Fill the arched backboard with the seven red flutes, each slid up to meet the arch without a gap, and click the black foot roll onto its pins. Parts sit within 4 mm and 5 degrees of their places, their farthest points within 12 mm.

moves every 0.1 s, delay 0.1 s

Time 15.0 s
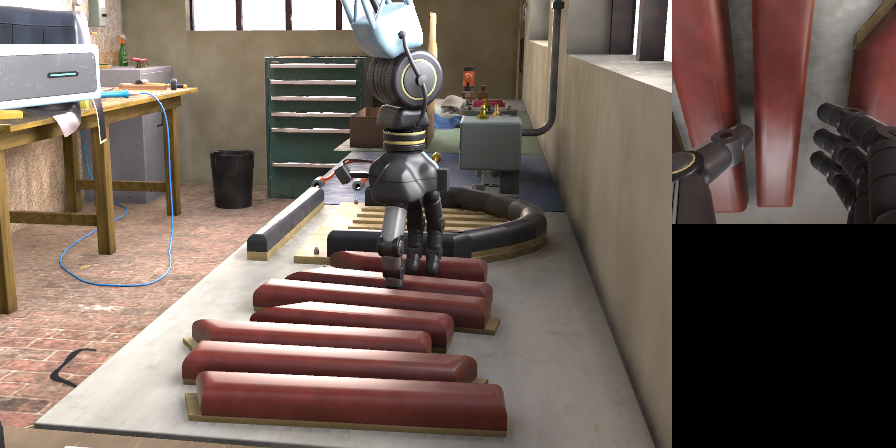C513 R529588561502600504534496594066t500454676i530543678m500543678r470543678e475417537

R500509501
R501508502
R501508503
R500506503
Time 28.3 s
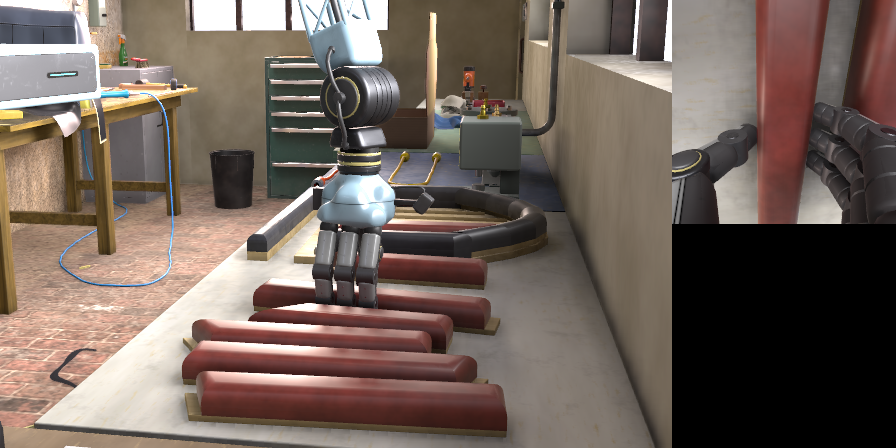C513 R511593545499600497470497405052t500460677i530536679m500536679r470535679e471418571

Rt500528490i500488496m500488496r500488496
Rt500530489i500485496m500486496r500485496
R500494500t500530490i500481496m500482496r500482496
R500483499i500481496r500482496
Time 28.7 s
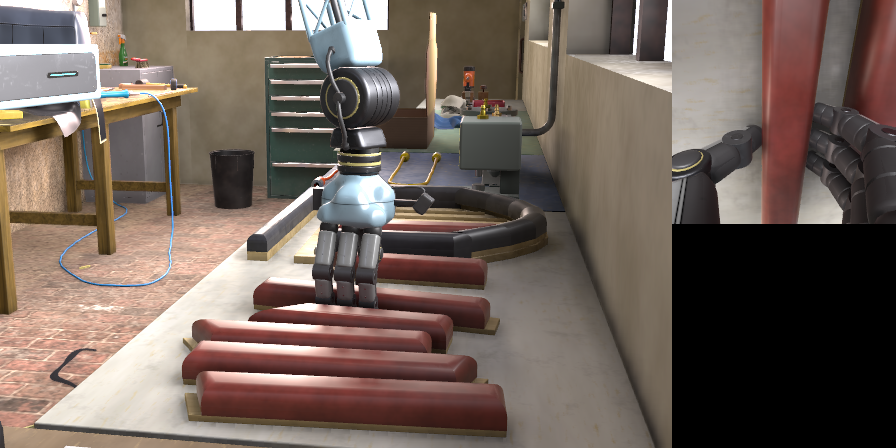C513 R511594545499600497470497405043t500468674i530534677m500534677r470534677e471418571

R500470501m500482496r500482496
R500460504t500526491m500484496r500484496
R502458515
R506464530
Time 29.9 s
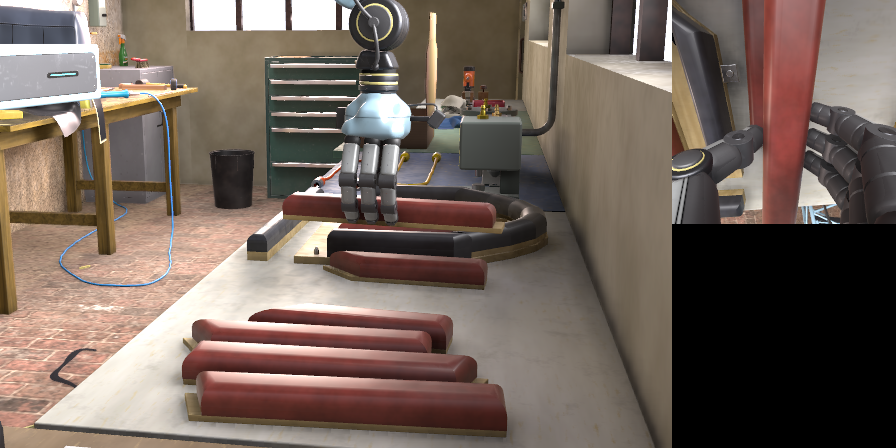C513 R520569588499600496474496404040t500468674i530532678m500531677r470531677e449409601

R512499559500498500500
R512500558500497500500
R512500558
R512501559500498499500
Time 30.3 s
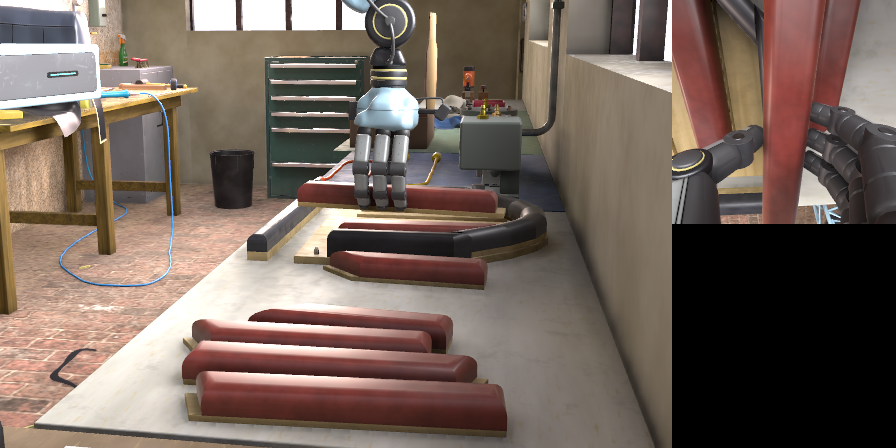C513 R525569613499600496477495403040t500468674i530532678m500531677r470531677e444417614

R513501559500498499500
R512502559501498499500
R513503558501498499500e496528521
R513504558
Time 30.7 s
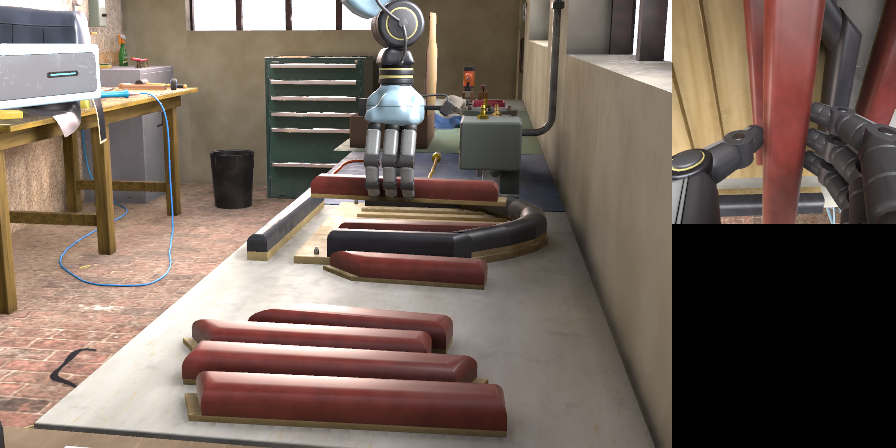C513 R530570637499600495479495402040t500468674i530532678m500531677r470531677e442426623

R512506557500498500500
R512507555
R510508546501498499500
R507508534
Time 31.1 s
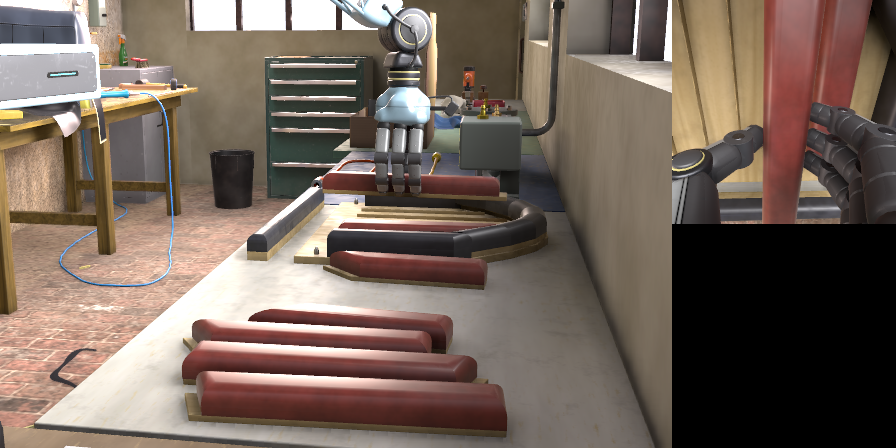C513 R535573660499600495481495402040t500468674i530532678m500531677r470531677e442441630

R504505520
R502502508
hold
hold
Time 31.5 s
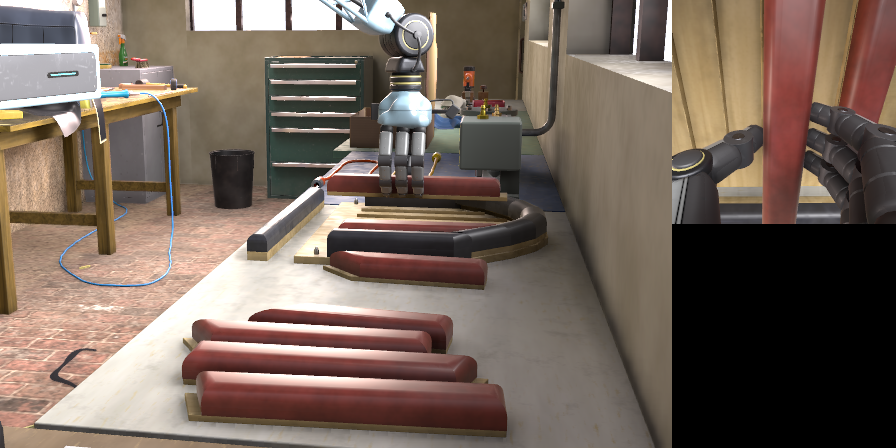C513 R537575668500600495482495402040t500468674i530532678m500531677r470531677e443448632

hold
hold
R500499499
hold
R500499499
R500499499
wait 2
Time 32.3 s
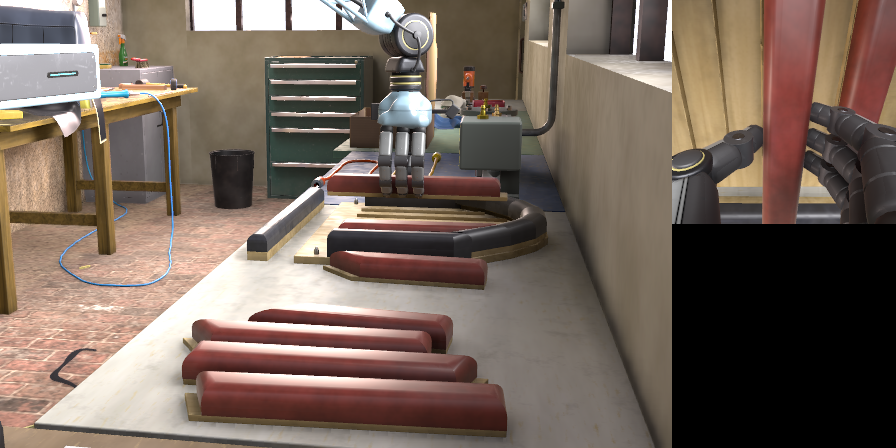C513 R537575668500600496482496402040t500468674i530532678m500531677r470531677e443448632

R500510500
R500522500500499501500
R502530500
R505527500
R506522499
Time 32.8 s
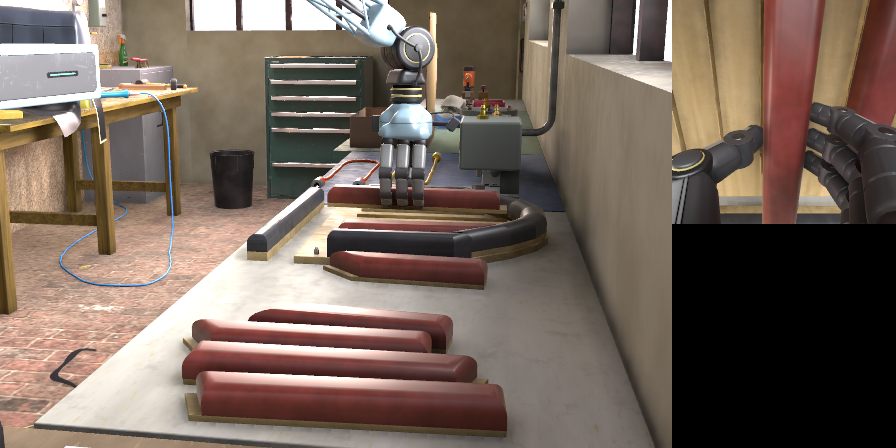C513 R537582668499600495483495402040t500468674i530532678m500531677r470531677e446453632

R507517498
R509512497
R511507497
R512503497
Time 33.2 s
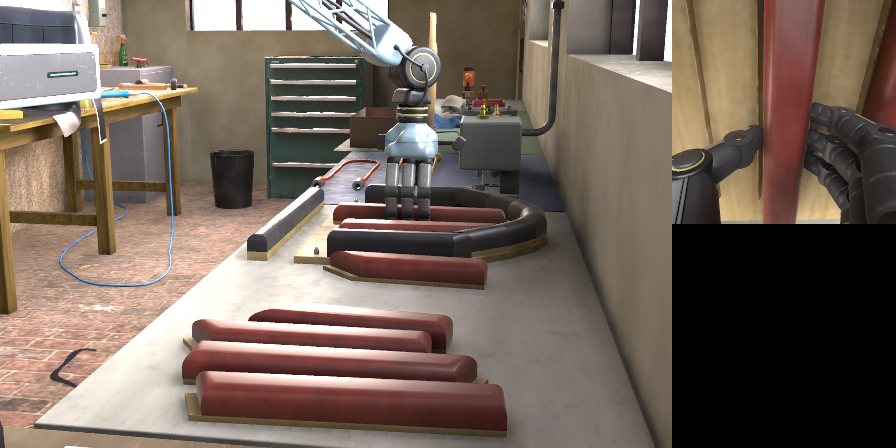C513 R540590667499600496483495402040t500468674i530532678m500531677r470531677e449461631

R512501497
R513501497
R512501497
R508501498
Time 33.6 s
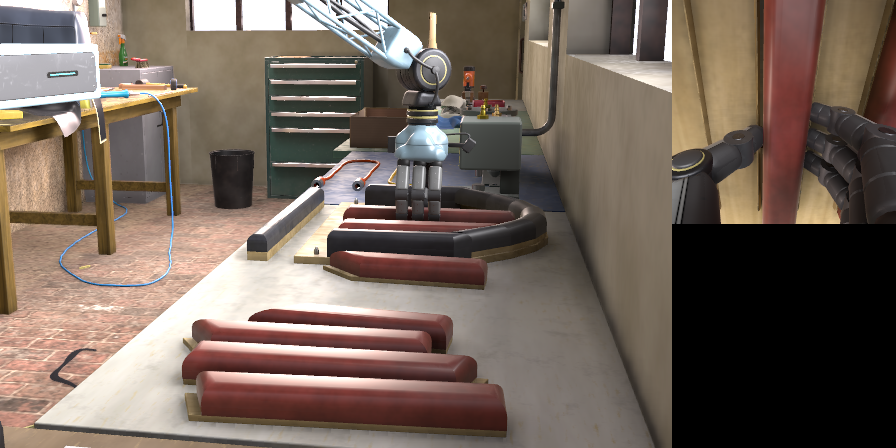C513 R545590666499600496483496401040t500468674i530532678m500531677r470531677e453465629

hold
hold
Rt500520494i500487496m500489497r500488497
R501500500t500507498i500496499m500496499r500496499
R501499500t500499500i500501500m500501500r500501500
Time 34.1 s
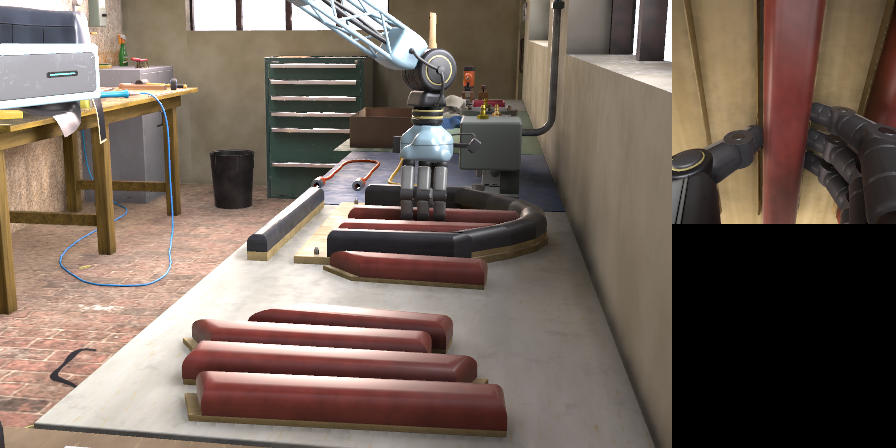C513 R547590666499600496483496401040t500468674i530532678m500532677r470531677e454466628

hold
R501498499
R501495499t500501500i500500499m500500499r500500499
R501485500t500499500i500502500m500502500r500502500
